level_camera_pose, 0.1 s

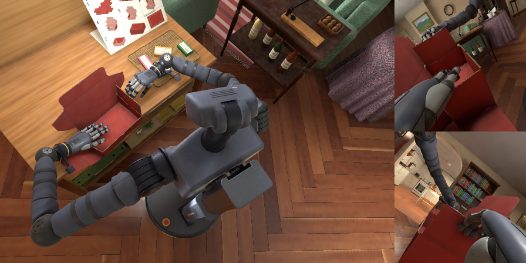R -122 1020 581, -46 71 -53, -47 -70 -53, 66, tips 15 6 124, 21 87 125, 4 87 125, -13 87 122, -27 90 109. L -300 1125 360, 31 94 17, -59 33 -74, 28, tips 55 -104 74, 27 -143 97, 5 -151 106, -18 -145 97, -40 -123 85. Base. Camera 1917, 15 91 38, 99 -16 0
R470755395454571447453430447066t500500500i500500500m500500500r500500500l500500500 L425781340531594517441533426028t500500500i500500500m500500500r500500500l500500500 B500500500

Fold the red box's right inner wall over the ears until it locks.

R469755395454571447453430447066i500501500l500500501 L425783339531594517441533426030t505502501m500497496r501501500
